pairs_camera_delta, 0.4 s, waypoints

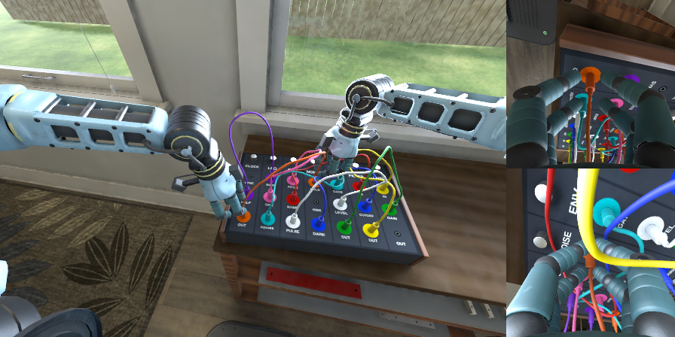R 196 5 564, -13 68 72, 21 73 -65, 0, tips 19 -3 132, 19 10 132, -19 10 131, -19 -11 132. L -43 85 485, 26 63 73, -9 -74 67, 19, tips 19 18 131, 19 -18 131, -19 -17 131, -19 17 131. Base. Camera 538, 0 -67 -75

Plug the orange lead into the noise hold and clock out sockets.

R: position x=+0 y=+14 z=+15 thumb thumb_x=+0 thumb_y=+3 thumb_z=-1 index index_x=+0 index_y=-8 index_z=-1 middle middle_x=+0 middle_y=+1 middle_z=+0 ring ring_x=+0 ring_y=-1 ring_z=+0 | L: position x=+0 y=+0 z=+0 grip=-1 thumb thumb_x=+0 thumb_y=+0 thumb_z=+0 index index_x=+0 index_y=-1 index_z=+0 middle middle_x=+0 middle_y=+0 middle_z=+0 ring ring_x=+0 ring_y=+1 ring_z=+0 | base forward=+0 left=+0 turn_left=+0.0
